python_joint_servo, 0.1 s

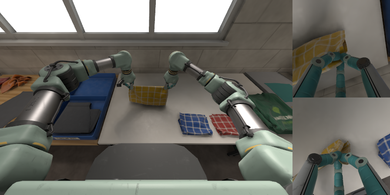R joints 73 24 -67 76 101 -115 -116, 631 -160 1014, 18 0 -98, -92 -35 -16, 1, tips 0 -7 144, -2 4 145, -14 0 145. L joints 87 21 -93 73 109 -95 -8, 632 116 1017, 17 1 -98, 0 100 1, 1, tips 0 5 147, 8 -5 148, -9 -7 147. Torso joints 469. Base. Head 0 49. Camera 107 0 1502, 66 0 -75, 0 -100 0
right.servo_j([1.276, 0.419, -1.165, 1.322, 1.771, -2.014, -2.033])
right.gripper.move(0.001)
right.move_thumb(0.000, -0.007, 0.144)
right.move_index(-0.002, 0.004, 0.145)
right.move_middle(-0.014, 0.000, 0.145)
left.servo_j([1.525, 0.359, -1.628, 1.277, 1.901, -1.659, -0.133])
left.gripper.move(0.001)
left.move_thumb(0.000, 0.005, 0.147)
left.move_index(0.008, -0.005, 0.148)
left.move_middle(-0.009, -0.007, 0.147)
torso.move(0.469)
base.move(0.000, 0.000, 0.000)
head.move(0.000, 0.849)

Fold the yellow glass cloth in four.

right.servo_j([1.266, 0.475, -1.192, 1.467, 1.808, -2.035, -1.928])
right.gripper.move(0.021)
right.move_thumb(0.000, 0.010, 0.132)
right.move_index(-0.024, -0.014, 0.122)
right.move_middle(0.015, -0.009, 0.125)
left.servo_j([1.535, 0.411, -1.649, 1.426, 1.894, -1.660, -0.033])
left.gripper.move(0.032)
left.move_thumb(0.000, -0.020, 0.130)
left.move_index(-0.024, 0.013, 0.121)
left.move_middle(0.021, 0.012, 0.122)
